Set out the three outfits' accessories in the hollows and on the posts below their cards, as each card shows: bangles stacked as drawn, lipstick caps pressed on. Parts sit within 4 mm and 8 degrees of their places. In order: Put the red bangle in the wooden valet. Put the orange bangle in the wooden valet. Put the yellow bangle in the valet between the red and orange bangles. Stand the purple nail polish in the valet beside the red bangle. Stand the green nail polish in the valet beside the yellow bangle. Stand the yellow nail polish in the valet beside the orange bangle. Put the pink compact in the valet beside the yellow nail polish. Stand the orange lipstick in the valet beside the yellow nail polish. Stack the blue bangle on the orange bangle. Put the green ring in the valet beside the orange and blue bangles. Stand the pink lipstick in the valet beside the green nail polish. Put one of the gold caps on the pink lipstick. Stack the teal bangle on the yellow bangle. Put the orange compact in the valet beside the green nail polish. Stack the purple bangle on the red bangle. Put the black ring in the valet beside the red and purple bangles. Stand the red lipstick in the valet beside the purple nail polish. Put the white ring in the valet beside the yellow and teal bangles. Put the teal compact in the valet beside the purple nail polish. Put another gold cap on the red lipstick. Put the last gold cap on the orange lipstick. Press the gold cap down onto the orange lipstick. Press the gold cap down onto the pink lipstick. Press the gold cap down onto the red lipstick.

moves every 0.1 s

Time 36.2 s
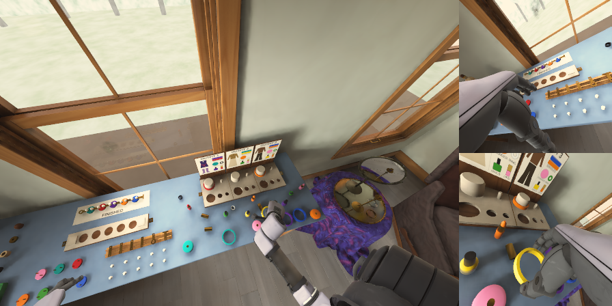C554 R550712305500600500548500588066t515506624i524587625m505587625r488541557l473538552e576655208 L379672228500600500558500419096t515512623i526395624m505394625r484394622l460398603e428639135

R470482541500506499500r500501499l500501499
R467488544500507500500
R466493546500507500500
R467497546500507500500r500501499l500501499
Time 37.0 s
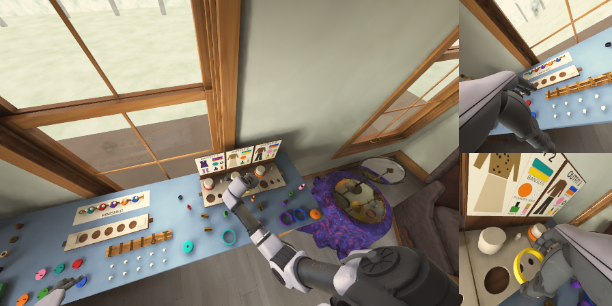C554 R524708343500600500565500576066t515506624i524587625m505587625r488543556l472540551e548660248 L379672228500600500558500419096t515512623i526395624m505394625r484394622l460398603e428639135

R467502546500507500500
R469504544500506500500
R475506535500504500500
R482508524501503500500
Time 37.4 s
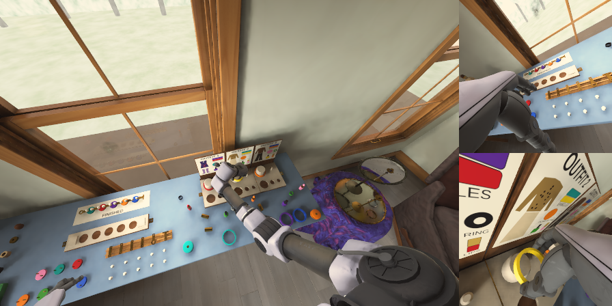C554 R512710360500600500570500571066t515506624i524587625m505587625r488543556l472540551e535652269 L379672228500600500558500419096t515512623i526395624m505394625r484394622l460398603e428639135

R490506512
hold
hold
hold
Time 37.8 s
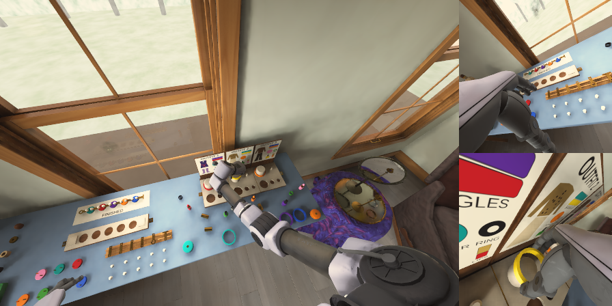C554 R510711362500600500571499570066t515506624i524587625m505587625r488543556l472540551e532649273 L379672228500600500558500419096t515512623i526395624m505394625r484394622l460398603e428639135

hold
hold
R500511500499500501500
R500521500
R500526500
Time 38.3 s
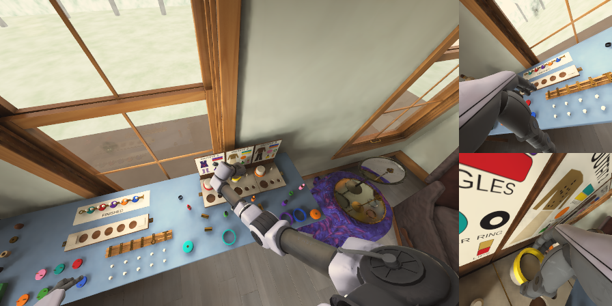C554 R510715361500600499571501570066t515506624i524587625m505587625r488543556l472540551e532648274 L379672228500600500558500419096t515512623i526395624m505394625r484394622l460398603e428639135

R500525500
R500519500
R500512500
hold
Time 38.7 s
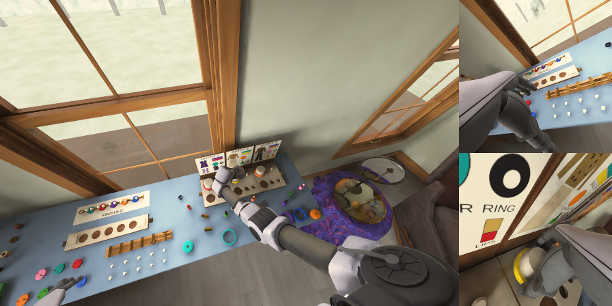C554 R510723361500600499571501570066t515506624i524587625m505587625r488543556l472540551e530646277 L379672228500600500558500419096t515512623i526395624m505394625r484394622l460398603e428639135

hold
R500500501
hold
hold
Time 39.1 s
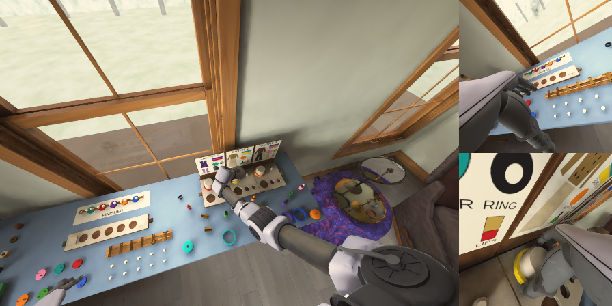C554 R510724362500600500571501570066t515506624i524587625m505587625r488543556l472540551e530646277 L379672228500600500558500419096t515512623i526395624m505394625r484394622l460398603e428639135

Rt501509500i499495500m500496500
R500501500t500503500i500498500m500499500
Rt500499500i500501500m500501500
hold
R500499499t500499500i500501500m500501500
R501497499i500501500m500501500
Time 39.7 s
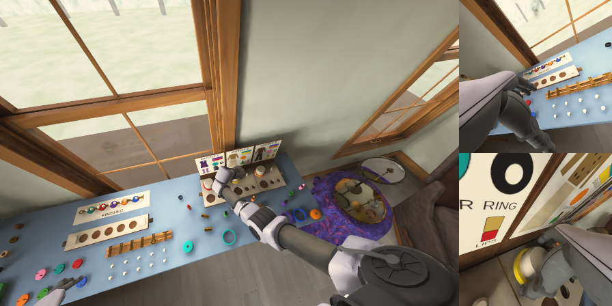C554 R510723361500600500571501570069t515504624i524588625m505589626r488543556l472540551e530646277 L379672228500600500558500419096t515512623i526395624m505394625r484394622l460398603e428639135

R505489497500497500500t500497500i500503500m500503500
R512481494500494500500t500502500i500498500m500498500r500497511l501498509
R526478486500490500500t500506500i499493500m500494500
R537480479500486500500t500510500i499490500m500490500
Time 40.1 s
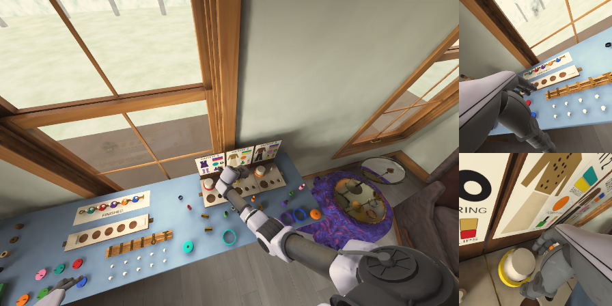C554 R517716358499600500563501577063t515507624i524585625m505585626r489540565l473538559e537653269 L379672228500600500558500419096t515512623i526395624m505394625r484394622l460398603e428639135

R544484474500482499500t500511500i499489500m500490500r500500502
R544489474500481499500t500511500i499493500m500489500
R543492476500481500500t500508500i500495500m500495500
R543494476500480500500t500503500i500496500m500496500
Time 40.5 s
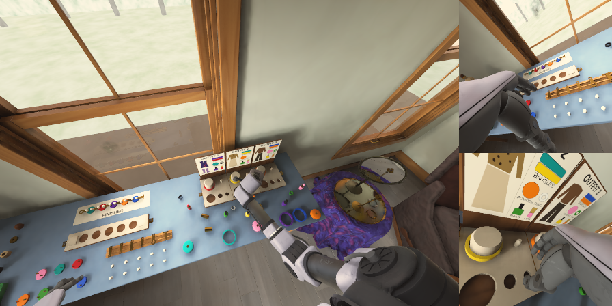C554 R535711347500600500540500592041t515519624i523575625m505574626r489540566l473538560e559661252 L379672228500600500558500419096t515512623i526395624m505394625r484394622l460398603e428639135

R543496476500480500500t500499500i500499500
R541497477500481500500t500503499i500498500m500496499r500500499l500500499
R542497477500481500500t500501500i500499500m500499500r500501500l500499500
R543497476500481500500t500502500m500499500r500501500
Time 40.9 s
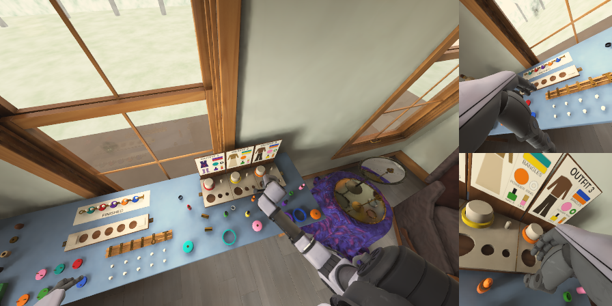C554 R550710338500600500516500599037t515520624i523573625m505571625r489540566l473538559e586659242 L379672228500600500558500419096t515512623i526395624m505394625r484394622l460398603e428639135

R543497476499481500500m500501500r500500501
R544497475499481500500m500501500
R545498475500481500500
R545500475500482501500
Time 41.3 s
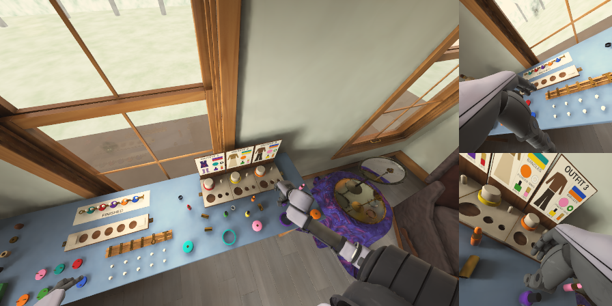C554 R568709328501600500489500599037t515521624i523573625m505572625r489540567l473537560e617642238 L379672228500600500558500419096t515512623i526395624m505394625r484394622l460398603e428639135

R537503479500486501500
R527505485499491500500
R513505492499496500500
R505502497
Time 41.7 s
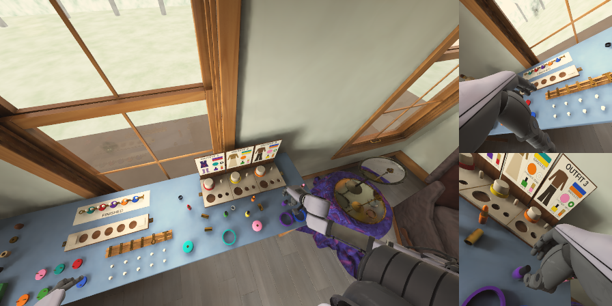C554 R580710321500600499474501597037t515521624i523573625m505573625r489540567l473537560e633626241 L379672228500600500558500419096t515512623i526395624m505394625r484394622l460398603e428639135

hold
hold
R499512500501500500500
R499524499
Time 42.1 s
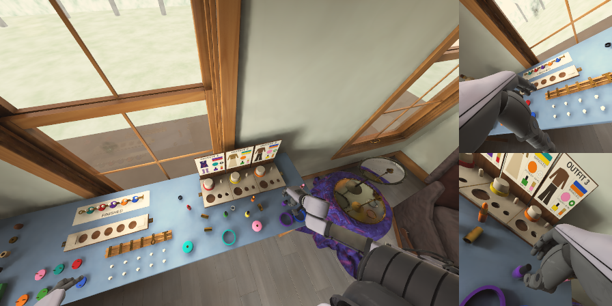C554 R580713321500600500474500597037t515521624i523573625m505573625r489540567l473537560e631627239 L379673228500600500558500419096t515512623i526395624m505394625r484394622l460398603e428639135

R498531497
R499529499t500501500i500499500m500498500
R500522500t500505500i500495500m500495500
R500513500m500495500
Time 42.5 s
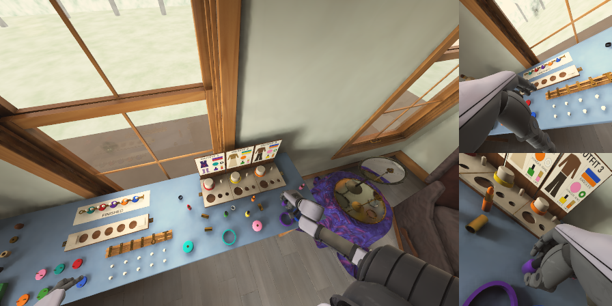C554 R580724320500600500474500597031t515524624i523570625m505569625r489540567l473537560e623637234 L379672228500600500558500419096t515512623i526395624m505394625r484394622l460398603e428639135

Rt500504500i500495500m500495500
Rt500504500i500495500m500495500
R500500500t500504500i500495500m500495500
Rt500504500i500495500m500495500
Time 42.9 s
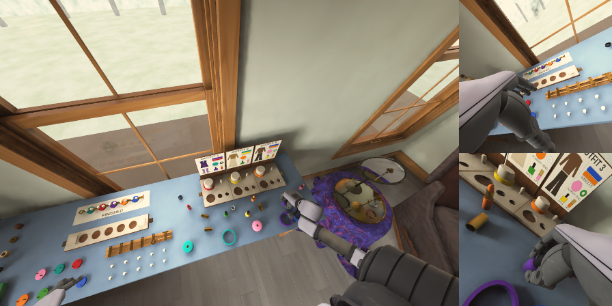C554 R580725320500600500474500597021t515528624i522564625m505564626r489540567l473537560e621638234 L379672228500600500558500419096t515512623i526395624m505394625r484394622l460398603e428639135

Rt500499500i500495500m500499500
Rt500503499i500499499m500498499r500500499
Rt501508498i500498499m500497498r500500498l500501498
Rt501512497i500497499m500496498r500500497l500500497
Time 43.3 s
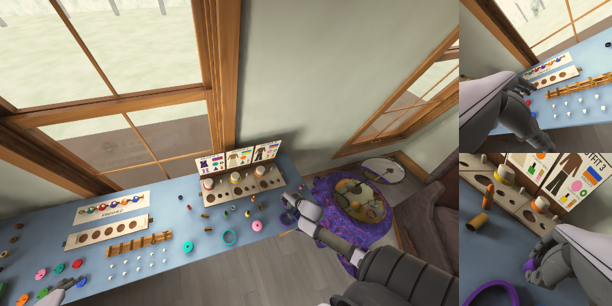C554 R580725320500600500474500597020t515528624i522563625m505563625r489540566l473537559e621639234 L379672228500600500558500419096t515512623i526395624m505394625r484394622l460398603e428639135

Rt501509498i500497499r500500497
Ri500496499r500500497l500500498
Rr500500497l500500498
Rr500500497l500500498
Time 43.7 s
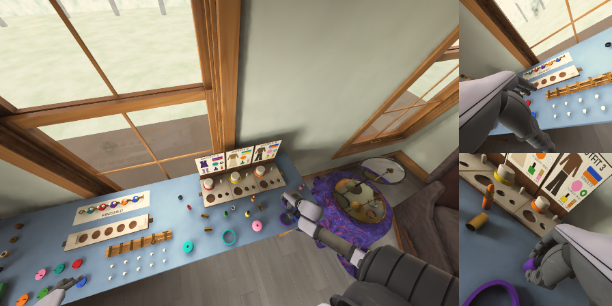C554 R580725320500600500474500597019t515529624i522563625m505563625r489540561l473537556e621639234 L379672228500600500558500419096t515512623i526395624m505394625r484394622l460398603e428639135

R500498500r500500497l500500498
R498487500500499500500t500509498r500501497l500501498
R494474501500497500500i500495499m500495499r500501497l500501498
R484465503500493500500l500501498
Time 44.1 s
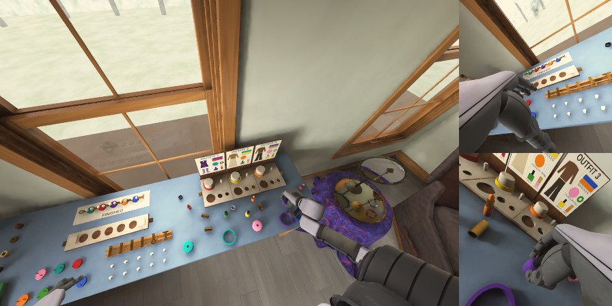C554 R578718320500600500471500596019t515529624i522563625m505563626r488541557l473538553e625635235 L379672228500600500558500419096t515512623i526395624m505394625r484394622l460398603e428639135

R472463504500489500500t501510498m500495498r500501498l500501498
R458469505500486500500t501511497i500495498m500494497
R450477506500484500500r500502499l500501499
R444486507499483500500l500501499
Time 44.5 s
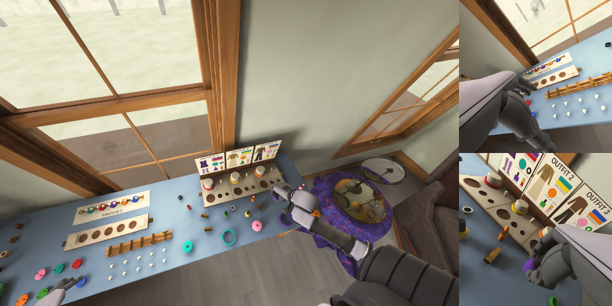C554 R561706323500600501452500588019t515529624i522563625m505563625r488543556l472539551e623637239 L379672228500600500558500419096t515512623i526395624m505394625r484394622l460398603e428639135

R442492508499482500500m500495498
R441496508500481500500
R442499507500481500500
R441501507500480501500
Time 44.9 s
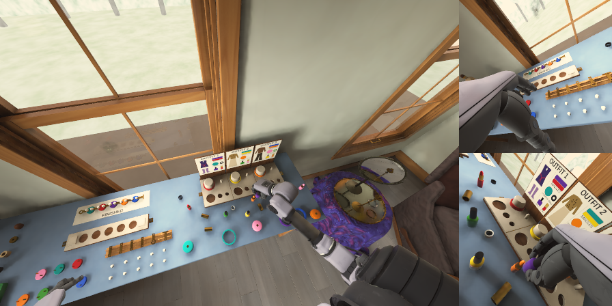C554 R537705326500600500431500573019t515529624i522563625m505563625r488543555l472540551e601653241 L379672228500600500558500419096t515512623i526395624m505394625r484394622l460398603e428639135

R442502507500480501500
R441502508500480500500
R442502507500482500500
R441504507500482500500
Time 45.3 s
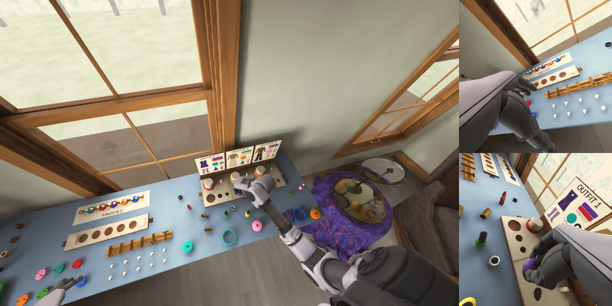C554 R512706329500600500414500551019t515529624i522563625m505563625r488543555l472540551e574661247 L379672228500600500558500419096t515512623i526395624m505394625r484394622l460398603e428639135

R444508507500483500500
R446514507500484500500
R450519507500485500500
R463524505500489500500
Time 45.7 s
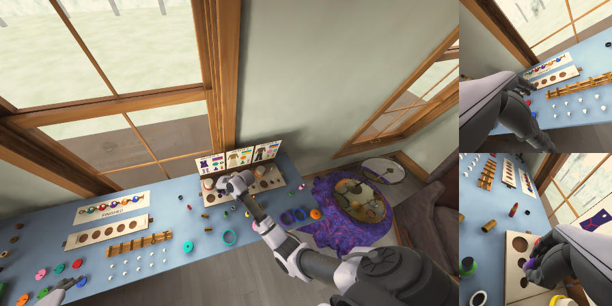C554 R492711332500600500405500532019t515529624i522563625m505563625r488543555l472540551e552660255 L379672228500600500558500419096t515512623i526395624m505394625r484394622l460398603e428639135

R478525503501493500500
R492518500
hold
hold
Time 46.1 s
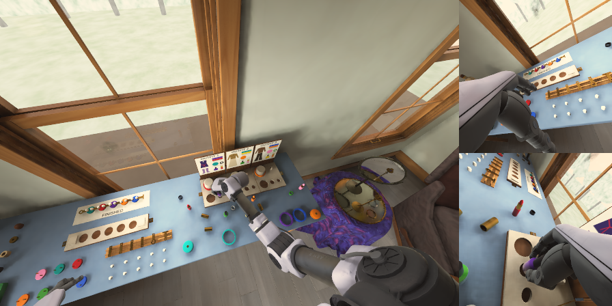C554 R486718333500600500403500526019t515529624i522563625m505563625r488543555l472540551e547658258 L379672228500600500558500419096t515512623i526395624m505394625r484394622l460398603e428639135

hold
R501505500499500502500
R501510500498500502500t502511497
R502510500
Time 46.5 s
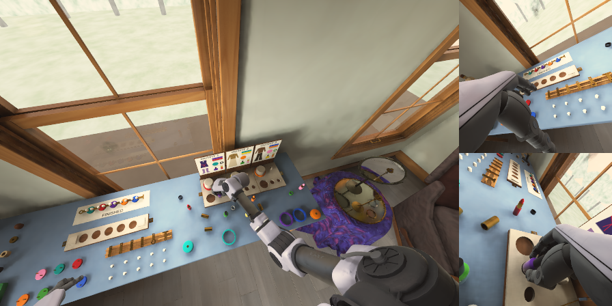C554 R487721333499600499403499526019t515529624i522563625m505563625r488543555l472540551e547658259 L379672228500600500558500419096t515512623i526395624m505394625r484394622l460398603e428639135

R500507500
R500504500
hold
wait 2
R500501500t500505499i500497499m500497499
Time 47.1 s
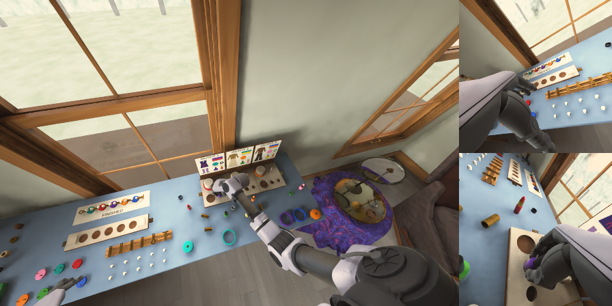C554 R487722333499600499403499526019t515529624i522563625m505563625r488543555l472540551e547658259 L379672228500600500558500419096t515512623i526395624m505394625r484394622l460398603e428639135

Rt499500500i500499500m500499500
Rt500499500i500501500m500501500
hold
R500500500t501500500i500501500m500501500
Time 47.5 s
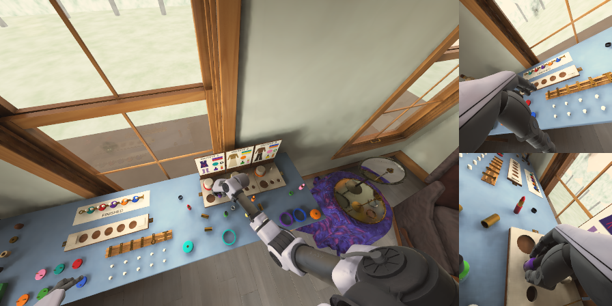C554 R487723333499600499403499526022t515527624i522565625m505564625r488543555l472540551e547658259 L379672228500600500558500419096t515512623i526395624m505394625r484394622l460398603e428639135

R500499500t500499500i500502500m500502500
R500498500t500495500i500505500m500506500
R500496500t500499500i500501500m500503500r500499503l500499502
R500486500t500497500i500504500m500504500r500497506l500499504
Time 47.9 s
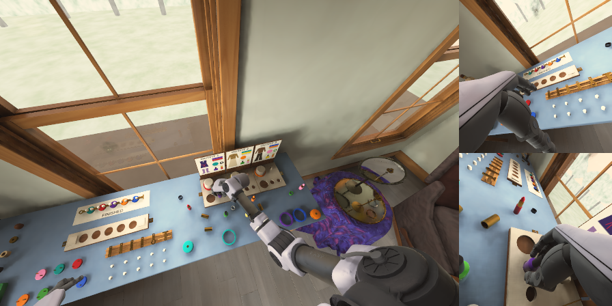C554 R487722333499600499403499526029t515524624i522568625m505569625r488543556l472540551e547658259 L379672228500600500558500419096t515512623i526395624m505394625r484394622l460398603e428639135

R500475499t500496500i500505500m500504500r500497506l500499504
R500466498500498500500r500498506l500499505
R501464495500496500500r500500504l500499504
R504471488500494500500m500501500r500500503l500499504
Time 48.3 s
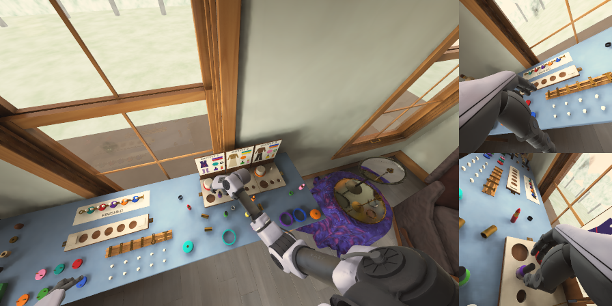C554 R487709332498600499403499524037t515521624i523573625m505572625r489540564l473538557e548659258 L379672228500600500558500419096t515512623i526395624m505394625r484394622l460398603e428639135

R508483478500491500500r500500502
R513495465500487500500
R515503456500484499500
R516507455500484499500
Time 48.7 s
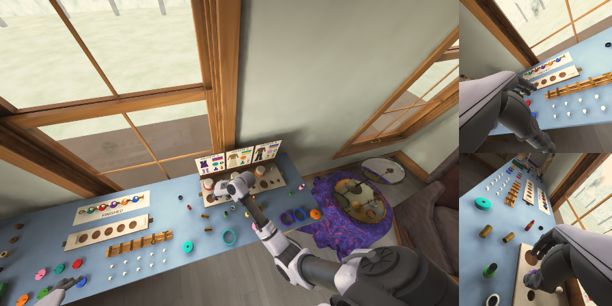C554 R491705319499600500400499507037t515520624i523573625m505573625r489540566l473537559e553661249 L379672228500600500558500419096t515512623i526395624m505394625r484394622l460398603e428639135

R513507460500486500500
R510510472499490500500
R506512485499495499500
R502509494
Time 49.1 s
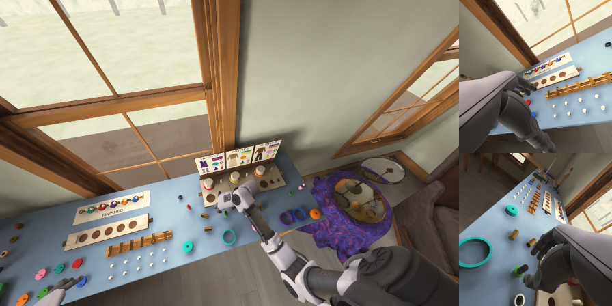C554 R496709306500600500400500492037t515520624i523573625m505573625r489540566l473537559e556662240 L379672228500600500558500419096t515512623i526395624m505394625r484394622l460398603e428639135

hold
hold
hold
R500500500500495500500
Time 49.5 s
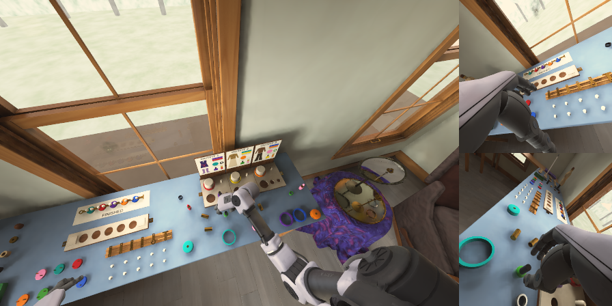C554 R496710306500600500400500492037t515520624i523573625m505573625r489540566l473537559e556662240 L379672228500600500558500419096t515512623i526395624m505394625r484394622l460398603e428639135

R500500500500490500500
R500499500500488500500
R500501500500488500500
R500512500500492500500
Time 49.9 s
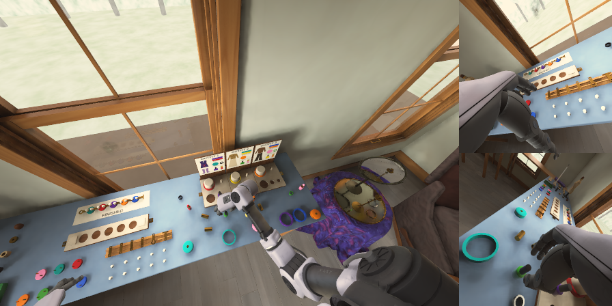C554 R496710306500600500403500477037t515520624i523573625m505573625r489540566l473537559e555661244 L379672228500600500558500419096t515512623i526395624m505394625r484394622l460398603e428639135

R500523500
R500530499
R500530499t500502500i500499500m500498500
R500522500t500505500i500496500m500495500
